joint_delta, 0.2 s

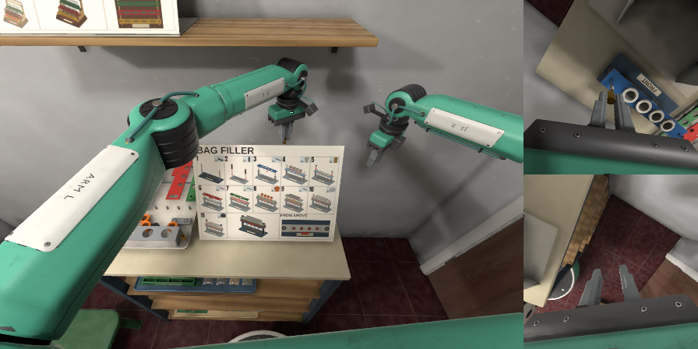R joints 89 61 -93 92 -91 86 -1, 616 -418 158, 1 0 -100, 53 -85 0, 27. L joints 93 -14 -94 35 -84 89 -107, 717 -135 196, 0 0 -100, -40 92 0, 12. Torso joints 653. Base. Camera 137 -9 625, 69 -6 -72, -8 -100 0

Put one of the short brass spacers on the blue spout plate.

L494502497504498495497488 B500500500
